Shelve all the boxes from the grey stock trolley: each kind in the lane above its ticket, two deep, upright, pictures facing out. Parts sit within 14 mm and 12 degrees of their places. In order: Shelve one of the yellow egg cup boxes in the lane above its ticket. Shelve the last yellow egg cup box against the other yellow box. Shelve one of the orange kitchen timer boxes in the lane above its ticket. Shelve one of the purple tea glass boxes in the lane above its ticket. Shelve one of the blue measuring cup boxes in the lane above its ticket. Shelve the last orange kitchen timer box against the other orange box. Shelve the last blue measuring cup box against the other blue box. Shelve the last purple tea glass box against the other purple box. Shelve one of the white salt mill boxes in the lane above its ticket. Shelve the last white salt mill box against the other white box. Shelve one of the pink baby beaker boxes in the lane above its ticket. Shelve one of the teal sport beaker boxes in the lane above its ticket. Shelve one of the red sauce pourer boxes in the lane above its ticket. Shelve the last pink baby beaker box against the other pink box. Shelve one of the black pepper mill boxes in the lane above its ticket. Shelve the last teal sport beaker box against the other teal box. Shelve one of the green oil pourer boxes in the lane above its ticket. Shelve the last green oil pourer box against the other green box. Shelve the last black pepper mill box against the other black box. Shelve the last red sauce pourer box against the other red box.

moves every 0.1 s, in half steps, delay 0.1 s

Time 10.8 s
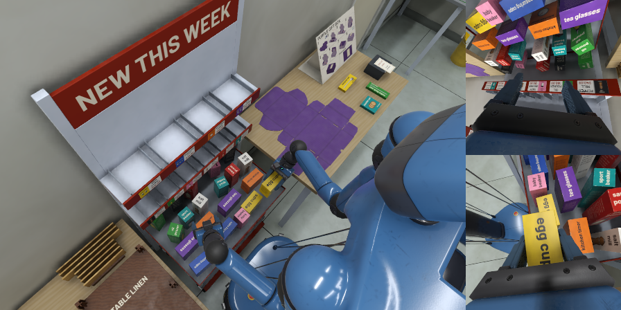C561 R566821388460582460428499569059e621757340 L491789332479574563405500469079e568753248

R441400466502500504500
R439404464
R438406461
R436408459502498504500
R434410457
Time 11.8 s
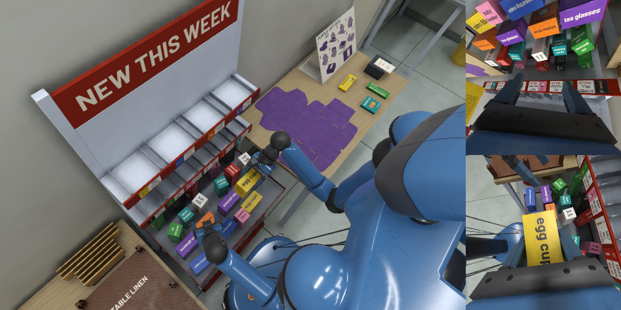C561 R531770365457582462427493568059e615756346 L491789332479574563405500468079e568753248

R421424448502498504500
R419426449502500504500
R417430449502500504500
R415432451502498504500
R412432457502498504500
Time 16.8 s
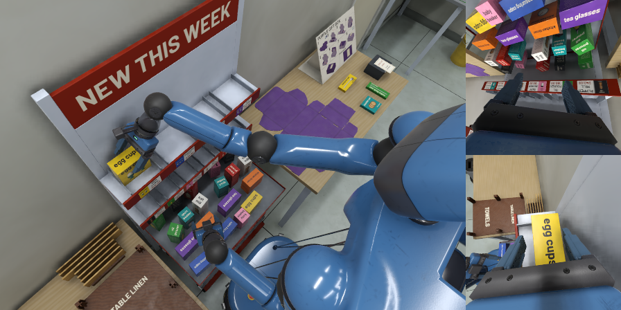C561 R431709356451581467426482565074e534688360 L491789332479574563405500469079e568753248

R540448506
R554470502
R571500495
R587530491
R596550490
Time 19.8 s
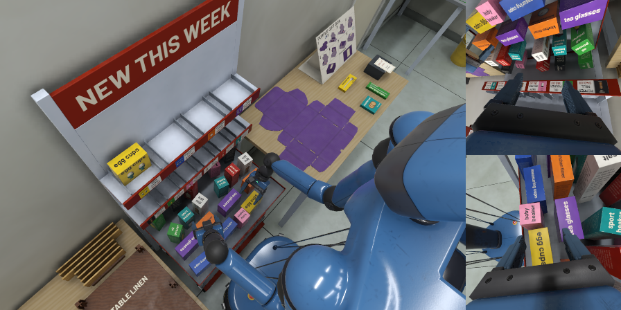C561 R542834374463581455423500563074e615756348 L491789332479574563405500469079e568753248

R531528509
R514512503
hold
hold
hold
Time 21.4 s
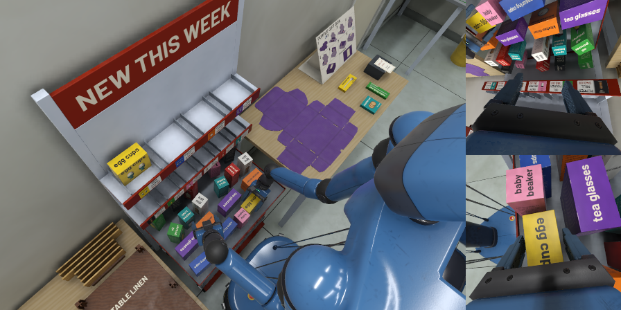C561 R545854372464582455423500563074e609755355 L491789332479574563405500469079e568753248

hold
hold
hold
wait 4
R500498500
R500488500
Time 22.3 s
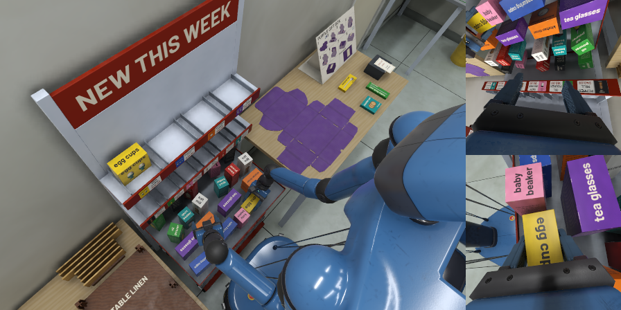C561 R545854372464582455423500563059e609755355 L491789332479574563405500469079e568753248

R500474500
R500454500502500502500
R502432502504502502500
R503412506504502504500
R505396507505500509500
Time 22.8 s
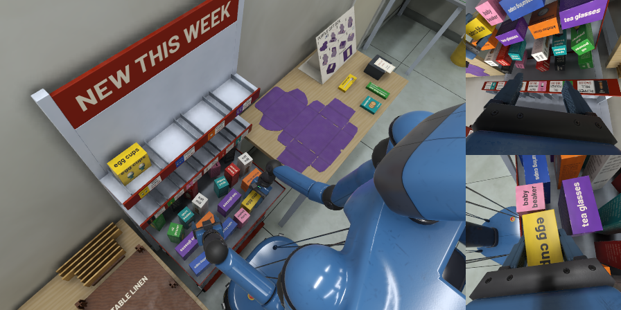C561 R545842373462582457423498564059e615756348 L491789332479574563405500469079e568753248

R499386506507502511500
R494384503507502511500
R486384499507502511500
R477384494507502509500
R469384487507502509500
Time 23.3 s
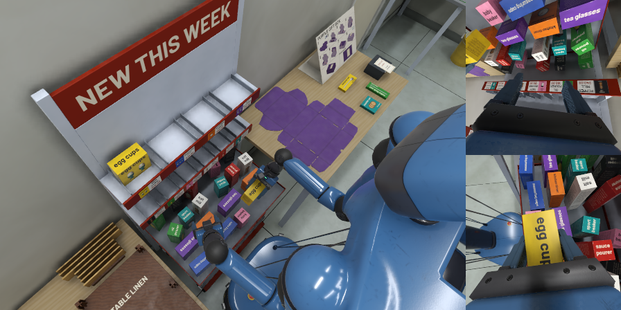C561 R543811374454581464425486565059e625756338 L491789332479574563405500469079e568753248

R464388482507500509500
R458392478507500509500
R453394473505502509500
R447398468503500506500
R441402468502500504500
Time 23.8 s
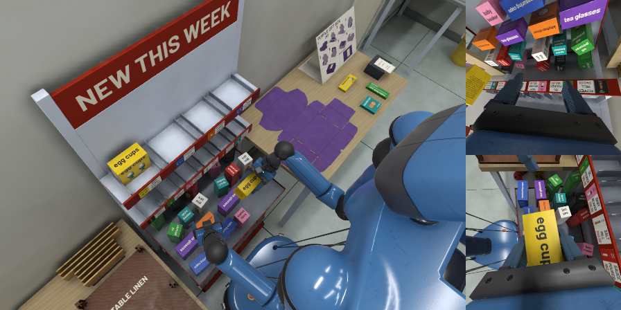C561 R532780368448580470427477565059e625756339 L491789332479574563405500469079e568753248

R437404465
R435406463500500502500
R433412463
R430414461
R428416458
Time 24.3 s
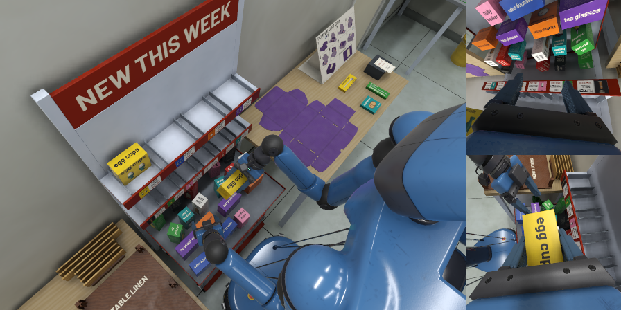C561 R514755358447580471428475565059e607756349 L491789332479574563405500468079e568753248

R424418458
R422422460
R418424461
R415428463
R413430465
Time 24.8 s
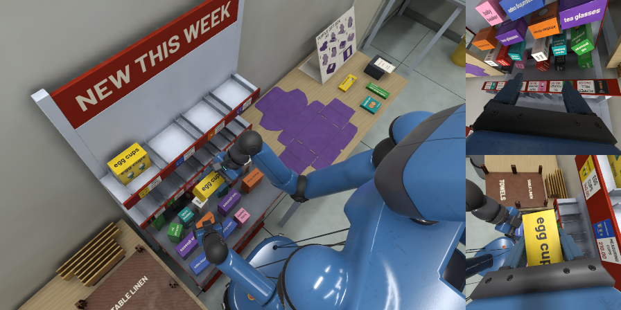C561 R492733346447580471428475564059e579746352 L491789332479574563405500468079e568753248

R409432467
R407436470
R402440476
R401444484
R406452492
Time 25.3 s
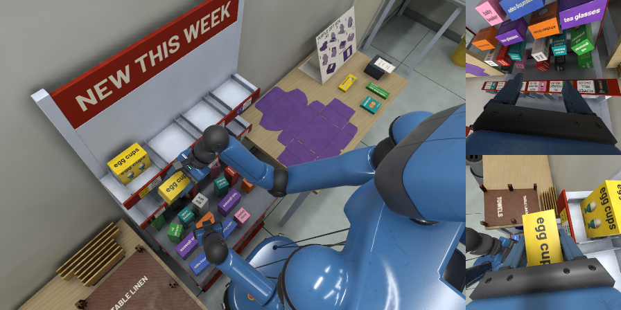C561 R465716338447580471428476564059e554728350 L491789332479574563405500468079e568753248

R416462499
R439474504
R463484504
R483494504
hold
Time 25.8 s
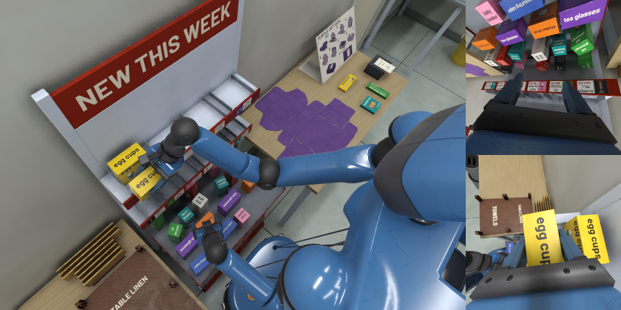C561 R448708337447580471428475564059e542711349 L491790332479574563405500468079e568753248

hold
hold
R491502509
R480504518
R471504529
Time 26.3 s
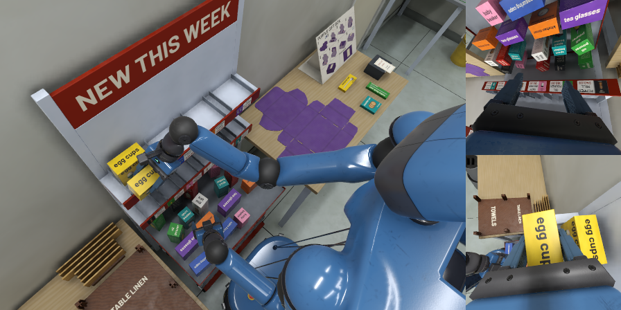C561 R446709339447579471428475565059e541710350 L491789332479574563405500469079e568753248

R464504535
R464506533
R473506525
R484512516
R493520505
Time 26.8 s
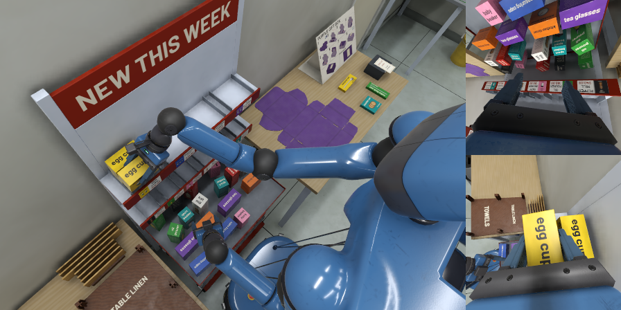C561 R438711347447579471428475564059e538703354 L491789332479574563405500468079e568753248

R500520500
R502518498
R502510498
R502506498500500502508
hold
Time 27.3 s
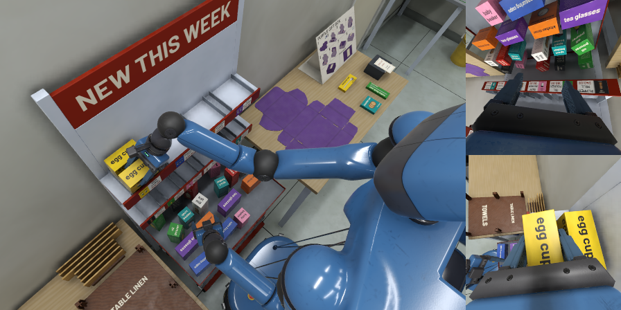C561 R437715347447579471428475565059e539705354 L491789332479574563405500469079e568753248

hold
hold
R500502500
hold
hold
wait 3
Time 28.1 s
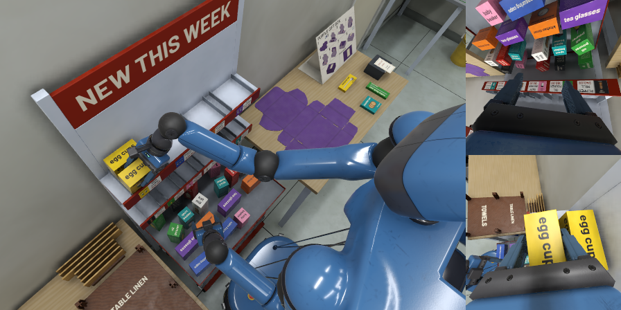C561 R438716347446579471428475565067e540706354 L491789332479574563405500469079e568753248

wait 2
R506486501
R512472503
R520456504
R526448505
R525448507502500504500
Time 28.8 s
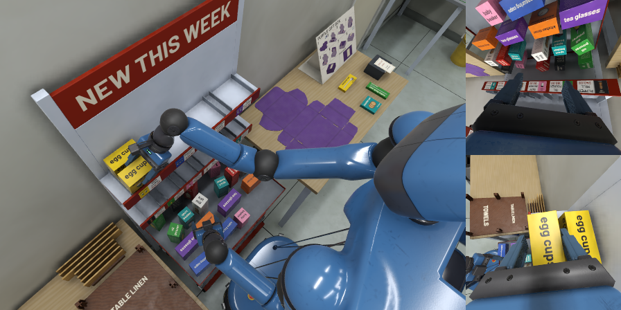C561 R440711347446579471428475565067e539706355 L491789332479574563405500469079e568753248

R527458507503500510500
R540482504504500519500
R554510506510496523500
R571536515533480528500
R582554526557464532512
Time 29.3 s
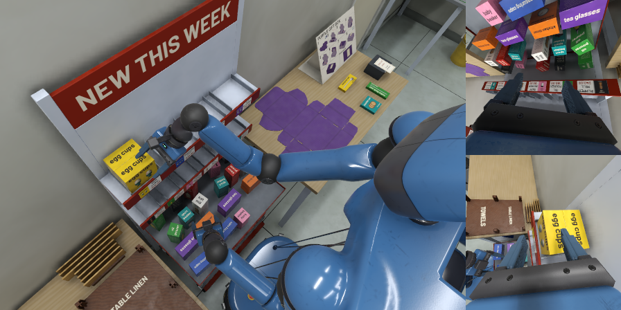C561 R450703349436572474431462562067e545715355 L491789332479574563405500469079e568753248

R585570531568458527500
R585580535571458517500
R581586536572458507500
R577590538570458499500
R574594540567456493500
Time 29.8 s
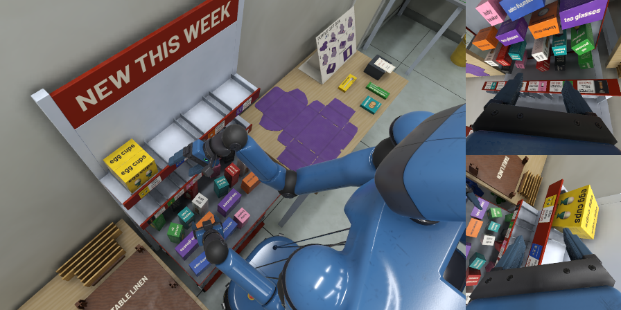C561 R473722357428569491431428500079e569740353 L491789332479574563405500469079e568753248

R572596540566456487500
R570596541562456482500
R570594543561456478500
R568596545557454472500
R568596545554450467500
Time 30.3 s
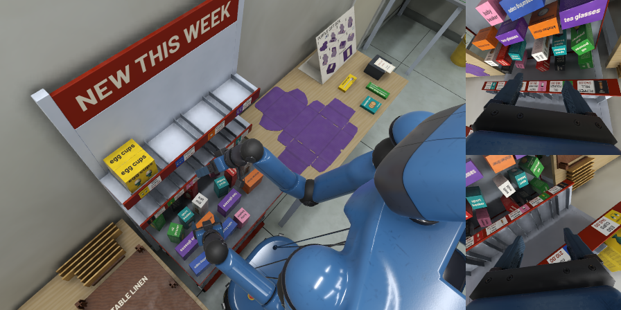C561 R493748369438578507439458433079e591751350 L491789332479574563405500469079e568753248

R567596549552448463500
R565596551548448461500
R565594551543446458500
R567592551537446454500
R567590551531444451500
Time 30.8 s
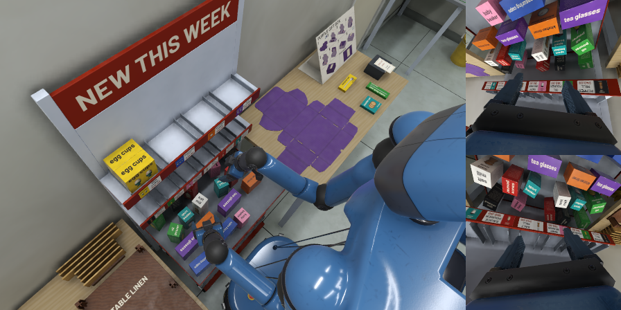C561 R512775383461589522478514403079e604755348 L491789332479574563405500469079e568753248

R569592551527444451500
R569592551519446450500
R569590551513446447500
R569588549508448446500
R570586545501452448500
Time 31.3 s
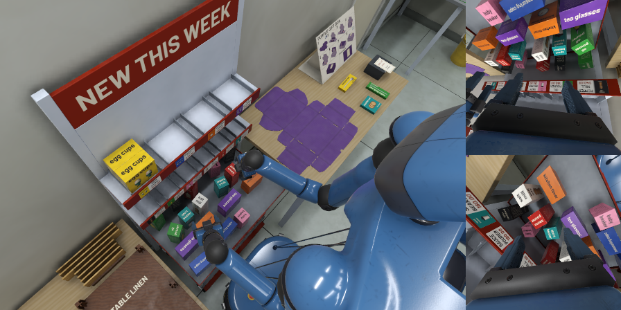C561 R531801397492595529540530414079e608756348 L491789332479574563405500469079e568753248

R567580537493464453500
R559572528490476461500
R543552516491488475500
R527532507493498485500
R512514501
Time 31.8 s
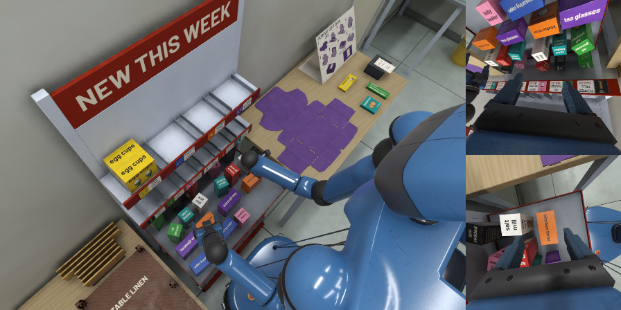C561 R547822406521594525571503430079e604755352 L491789332479574563405500469079e568753248

R502502500500502498500
hold
hold
L500500500
R500510500e502510498 L500510500e500510500
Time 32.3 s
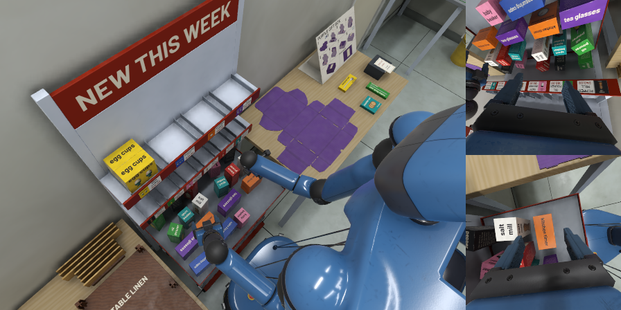C561 R549824407525594524571500429079e602754353 L491789332479574563405500469079e568753248

R500526500e502528498 L500526500e500526500
R502540498e502540500 L500540500e500538500
R500546500e500542500 L500546500e500542500
R500544500e500542500 L500544500e500542500
R500536500e502542498 L500534500e500542500
